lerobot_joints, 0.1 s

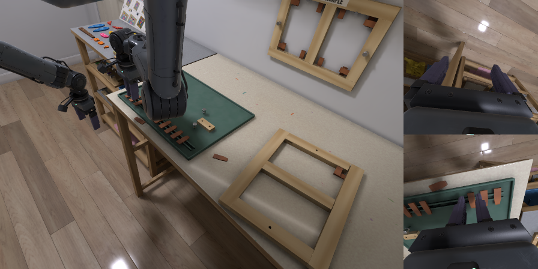R joints -6 3 -57 101 -34 -96 102, 173 76 865, 0 0 -100, 20 98 0, 24. L joints -47 -7 10 97 -4 -49 -9, 60 269 694, 0 0 -100, 0 100 0, 94. Torso joints 570. Base. Camera -306 -559 1395, 61 38 -69, 58 -81 6
{"right_j1.pos": -6.2, "right_j2.pos": 3.5, "right_j3.pos": -57.1, "right_j4.pos": 101.2, "right_j5.pos": -33.5, "right_j6.pos": -96.0, "right_j7.pos": 102.1, "right_grip.pos": 25, "left_j1.pos": -47.2, "left_j2.pos": -6.9, "left_j3.pos": 10.0, "left_j4.pos": 97.0, "left_j5.pos": -4.2, "left_j6.pos": -49.3, "left_j7.pos": -8.6, "left_grip.pos": 100, "t1.pos": 570.1, "forward.pos": 0.0, "left.pos": 0.0, "turn_left.pos": 0.0}

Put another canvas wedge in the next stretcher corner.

{"right_j1.pos": -4.8, "right_j2.pos": 4.2, "right_j3.pos": -58.1, "right_j4.pos": 98.9, "right_j5.pos": -33.0, "right_j6.pos": -93.5, "right_j7.pos": 102.7, "right_grip.pos": 25, "left_j1.pos": -47.2, "left_j2.pos": -6.9, "left_j3.pos": 10.0, "left_j4.pos": 97.0, "left_j5.pos": -4.2, "left_j6.pos": -49.3, "left_j7.pos": -8.6, "left_grip.pos": 100, "t1.pos": 570.1, "forward.pos": 0.2, "left.pos": -0.1, "turn_left.pos": 0.0}
